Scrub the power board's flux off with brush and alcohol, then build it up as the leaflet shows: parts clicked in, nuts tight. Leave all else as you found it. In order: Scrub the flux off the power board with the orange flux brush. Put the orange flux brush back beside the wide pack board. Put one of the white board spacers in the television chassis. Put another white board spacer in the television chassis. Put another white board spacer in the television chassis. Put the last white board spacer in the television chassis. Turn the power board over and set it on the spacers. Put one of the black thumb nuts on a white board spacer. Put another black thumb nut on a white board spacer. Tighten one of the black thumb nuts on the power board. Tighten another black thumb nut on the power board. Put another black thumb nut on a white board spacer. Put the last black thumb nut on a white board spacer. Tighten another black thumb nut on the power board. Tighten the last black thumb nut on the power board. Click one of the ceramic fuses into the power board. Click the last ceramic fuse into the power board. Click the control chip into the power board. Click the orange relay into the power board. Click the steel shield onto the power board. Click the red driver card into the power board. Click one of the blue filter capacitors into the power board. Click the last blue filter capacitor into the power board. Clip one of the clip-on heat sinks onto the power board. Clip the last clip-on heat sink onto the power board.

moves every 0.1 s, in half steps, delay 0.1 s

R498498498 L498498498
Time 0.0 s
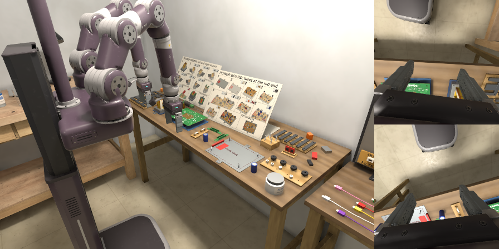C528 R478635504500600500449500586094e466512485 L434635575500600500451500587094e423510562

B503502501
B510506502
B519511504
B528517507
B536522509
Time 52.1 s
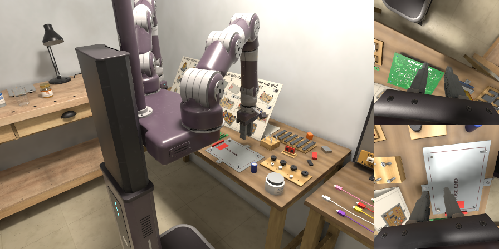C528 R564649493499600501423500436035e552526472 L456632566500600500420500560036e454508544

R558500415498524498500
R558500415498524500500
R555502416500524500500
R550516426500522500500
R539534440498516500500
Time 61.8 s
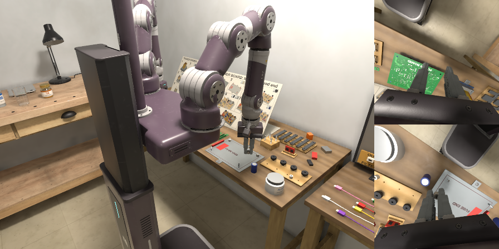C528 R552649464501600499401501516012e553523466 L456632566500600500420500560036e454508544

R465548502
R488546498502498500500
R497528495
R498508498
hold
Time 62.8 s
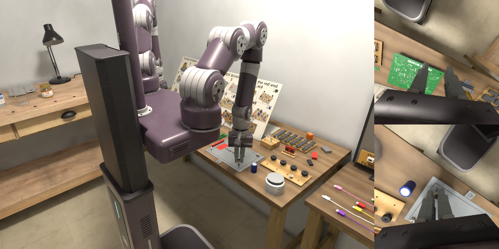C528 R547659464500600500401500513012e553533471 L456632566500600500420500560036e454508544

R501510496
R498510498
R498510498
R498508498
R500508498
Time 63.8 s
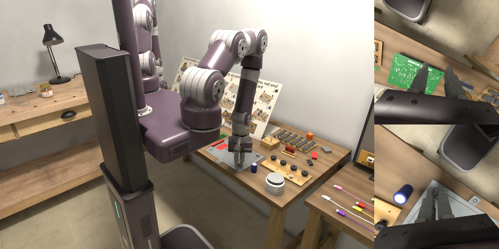C528 R547666464500600500401500513012e554540472 L456632566500600500420500560036e454508544

R500506498
hold
hold
R498500498500500500510
hold
hold
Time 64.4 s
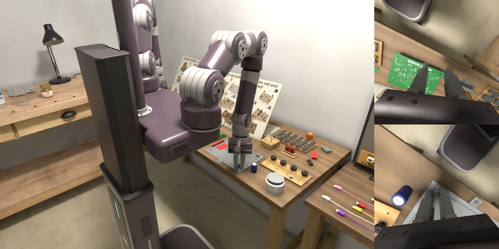C528 R547666464500600500401500513022e554541472 L456632566500600500420500560036e454508544

hold
R500488498
R500464498
R505442495500498500500
R516424491500496500500
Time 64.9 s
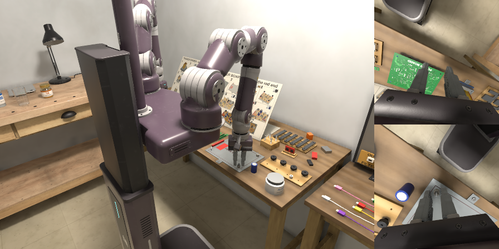C528 R548659464500600500401500512022e553533470 L456632566500600500420500560036e454508544

R536430482500488500504
R562460470500480500500
R584484464500474500500
R592496461500470500500
R591500459498470500505
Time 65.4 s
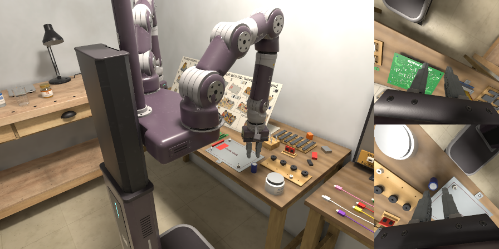C528 R565649457500600501400500493026e563523454 L456632566500600500420500560036e454508544

R591500459498470500500
R590498461500470500503
R590498461500472498500
R586508462500474498500
R573526466500478498500
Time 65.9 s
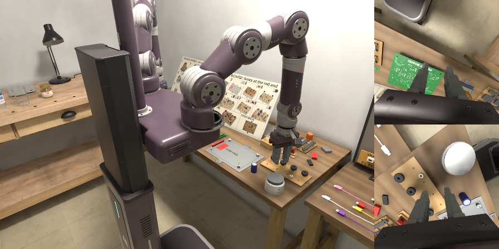C528 R589650447500600500406500467034e574525440 L456632566500600500420500560036e454508544

R549540476500484500500
R522546488
R505538495
R500518498
hold
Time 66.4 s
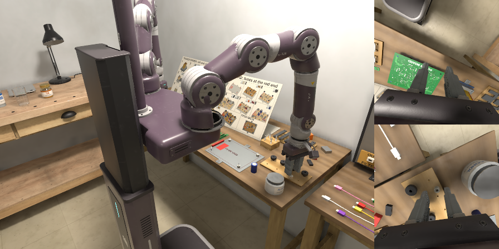C528 R596660444499600500408499460034e579535437 L456632566500600500420500560036e454508544

hold
R498510498500498498496
R498520498500498498491
R498522498
R501520496
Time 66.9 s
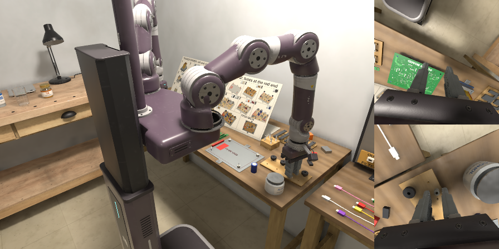C528 R596663443500600500409500459025e580539438 L456632566500600500420500560036e454508544

R499512496
hold
hold
hold
R500498500500500500475
hold
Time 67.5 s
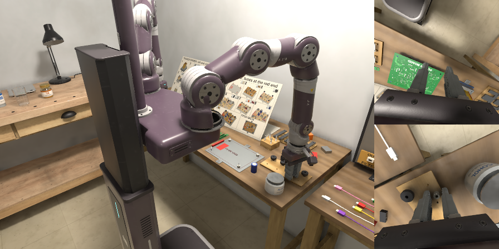C528 R596665443500600500409500459013e580540438 L456632566500600500420500560036e454508544

hold
hold
R498488498
R498470498
R500450498
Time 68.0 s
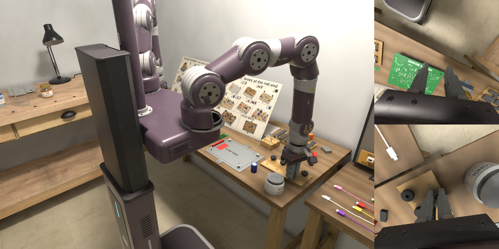C528 R596663443501600500409501459011e579537437 L456632566500600500420500560036e454508544

R498434500
R498434500
R498448498
R498468498
R500486498
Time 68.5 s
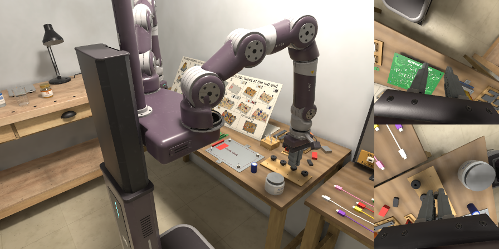C528 R596648443501600500409501459011e575524436 L456632566500600500420500560036e454508544

hold
hold
hold
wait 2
R496500499
hold
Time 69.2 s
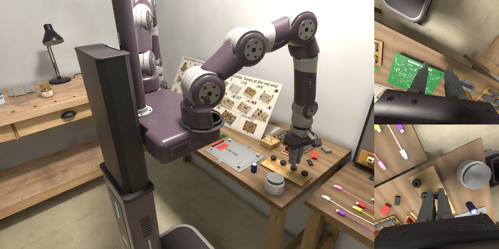C528 R596647443500600500409500459011e575524436 L456632566500600500420500560036e454508544

hold
hold
B498502500
B493510501
B486521501
B478531501
